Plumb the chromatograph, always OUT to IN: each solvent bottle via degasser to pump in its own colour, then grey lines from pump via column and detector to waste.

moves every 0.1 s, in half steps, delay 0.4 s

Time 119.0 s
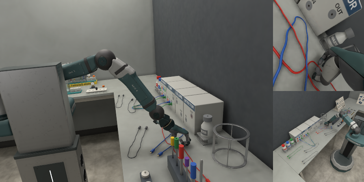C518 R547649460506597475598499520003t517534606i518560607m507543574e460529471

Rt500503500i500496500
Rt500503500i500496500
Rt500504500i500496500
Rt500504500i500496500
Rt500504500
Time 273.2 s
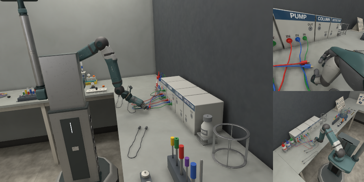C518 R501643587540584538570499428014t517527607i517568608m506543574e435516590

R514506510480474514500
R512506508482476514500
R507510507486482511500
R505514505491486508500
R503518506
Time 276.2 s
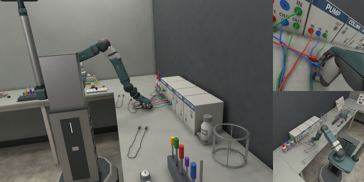C518 R508649595511597523591500457002t518533606i519557606m506543570e438519595

R498498488496498501500m500500497
R496496476494498503500
R496496468494498503500
R496498466494498503500m500501498
R494500469496500503500
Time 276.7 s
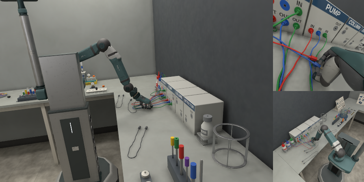C518 R508649594511597523591500458002t518533606i519557607m506544566e438519595

R494502471498504500500
R496502470
R497504474500504500500t500507496i501493497
R497502484t500502499i500498499
R499500494500502500500t500499500i500501500
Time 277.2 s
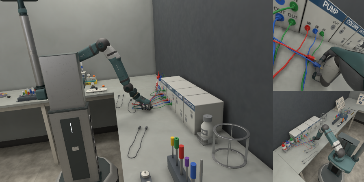C518 R507649587509598519591500458003t518533607i519557607m506544563e437518591

R500500498t500496500i500503500
Rt500495500i500504500
Rt500491500i499509500m500499505
Rt500494500m500498507
Rt499496500i499504500m500499509
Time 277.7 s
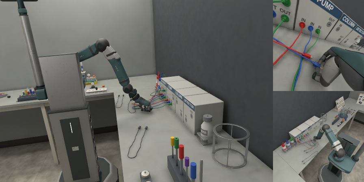C518 R506649582509598519590500456005t518532607i518559608m506545563e437519589

Rm500500506
Rt499500500m500501504
Rt500501500
hold
Rm500500501
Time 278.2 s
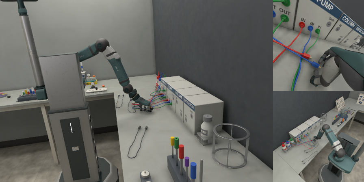C518 R506649582509598519590500456016t517524607i517567608m506543571e437519589

R500500502
R501500508498496500500
R503500514496492503500
R503500516494490503500
R503500514496492501500
R502500510498496500500t500501500
hold
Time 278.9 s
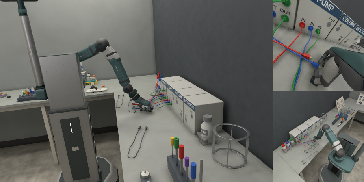C518 R506649583509598518591500458016t517525606i517567608m506543574e437519590

Rt500501500
Rt501505500i501495500
hold
Ri500495500
Rt500502500i500495500
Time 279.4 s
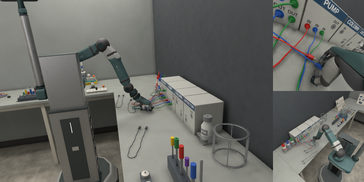C518 R507649585507598516592500462015t517526606i517567608m506543574e437519591

Rt500502500i501495500
Rt500502500i501495500
Rt500499499i500499499
Rt500501499i500499499m500500498
Rm500500497
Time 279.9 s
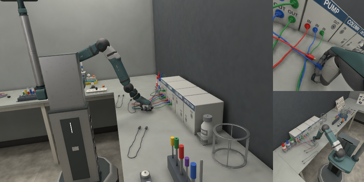C518 R507649586507598516592500462006t518531607i518560608m506543574e437519591

Rt500503499i500498499m500500497
Ri500497499m500500497
Rm500500497
hold
R500500500498498500500
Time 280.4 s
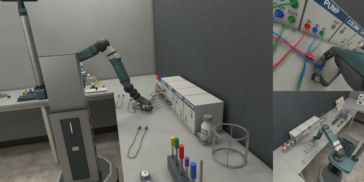C518 R507649586507598516592500462005t518532606i518559608m506543571e437519591

R500500500494492501500
R500500500491486504500
R500500500485480505500
R500498502481474506500
R500498502479470506500
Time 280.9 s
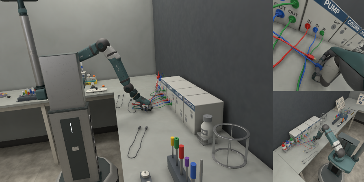C518 R507649585506599515593500464004t518532606i518559608m506543569e437519591

R502500502478470504500
R502500500480470502500
R500500500480470502500
R500500502478470500500
R500500502477470498500
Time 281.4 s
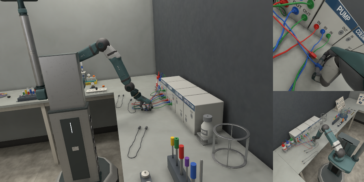C518 R507649585500600499599500487004t518532606i518559608m506543569e437518592

R500500502477470498500
R498500502477472498500
R498500502477472496500
R498500502477472494500
R500500502476474492500
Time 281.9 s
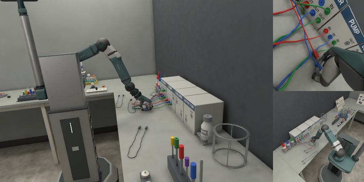C518 R507649584503598479599500514004t518532606i518558608m506543568e437518593

R500500502476474490500
R500500500476474490500
R498502500475476488500
R498502500475478486500
R498502502477480486500
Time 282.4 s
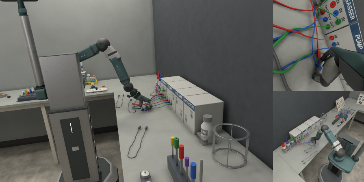C518 R507648584516591461593499538003t518532606i518558608m506543568e437519595

R500502502482484489500
R500502500486488492500
hold
hold
R500502500500500500500
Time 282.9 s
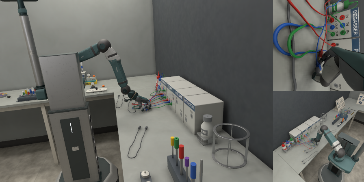C518 R508648584534579449584499555003t518533606i518558608m506543568e439521596

hold
Rt500503499i501495498
Rt501511495i502489494
Rt502519490i504482488m500501499
Rt503523486i505478484m500500497
Rm500500497
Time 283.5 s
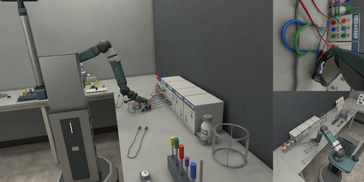C518 R508648584537576447582500557003t518533606i518558608m506543568e439522596

Ri505478484m500500497
Rm500501498
R500498500m500501498
R501480506
R501460514500498500500
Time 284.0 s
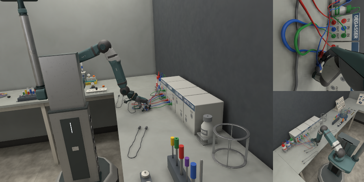C518 R508648584537576447582500557001t519535605i519557607m506544565e439522596

R491452526500496500500
R475460539500492500500
R455478555500490500500
R440494568500486500500
R435502575496482503500
